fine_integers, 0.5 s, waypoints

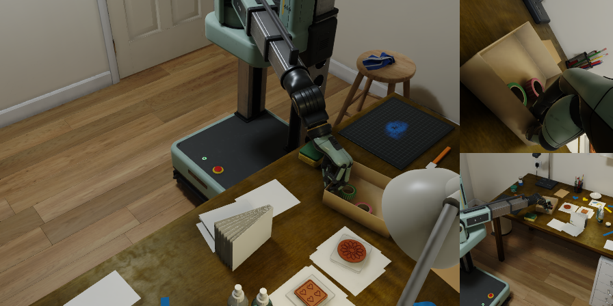R 362 737 40, 33 16 -93, -22 97 9, 0, tips 15 39 124, 24 51 125, 5 52 125, -10 41 59. Camera 1136 1252 927, -48 -58 -65, -77 64 0
36155,73693,3975,-2861,27690,1754,0,1522,3882,12371,2441,5134,12537,516,5197,12461,-1006,4063,5935

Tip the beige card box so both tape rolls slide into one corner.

34783,74593,8986,-3183,25670,-317,0,1720,5659,11719,2140,4160,12134,504,4448,12086,-1009,4259,5583
